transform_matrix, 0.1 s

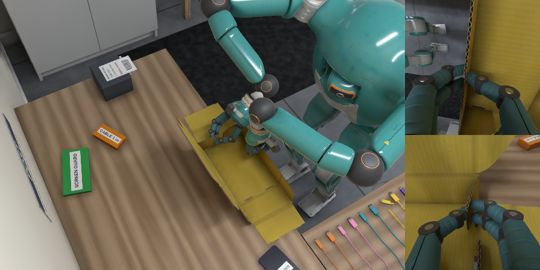R 560 -103 54, 79 -3 -62, -4 -100 0, 0, tips 0 -10 145, 12 5 144, -12 3 146. L 476 7 48, -10 0 -100, 99 -4 -10, 0, tips 0 -2 141, 12 -15 145, -12 -16 145. Base. Camera 1042 440 1199, -33 -43 -84, -81 59 2
right matrix: 0.616 -0.041 0.786 0.560 -0.026 -0.999 -0.031 -0.103 0.787 -0.001 -0.617 0.054; gripper: 0.000; thumb: 0.000 -0.010 0.145; index: 0.012 0.005 0.144; middle: -0.012 0.003 0.146
left matrix: 0.042 0.994 -0.098 0.476 0.999 -0.042 0.004 0.007 0.000 -0.098 -0.995 0.048; gripper: 0.000; thumb: 0.000 -0.002 0.141; index: 0.012 -0.015 0.145; middle: -0.012 -0.016 0.145
base: 0.000 0.000 0.000

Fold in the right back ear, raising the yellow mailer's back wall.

right matrix: 0.612 -0.032 0.790 0.553 -0.016 -0.999 -0.028 -0.103 0.791 0.005 -0.612 0.037; thumb: 0.000 0.017 0.129; index: 0.012 -0.014 0.135; middle: -0.012 -0.013 0.136
left matrix: 0.036 0.996 -0.086 0.484 0.999 -0.036 0.004 0.007 0.001 -0.086 -0.996 0.043; thumb: 0.000 -0.019 0.128; index: 0.012 0.005 0.137; middle: -0.012 0.005 0.137
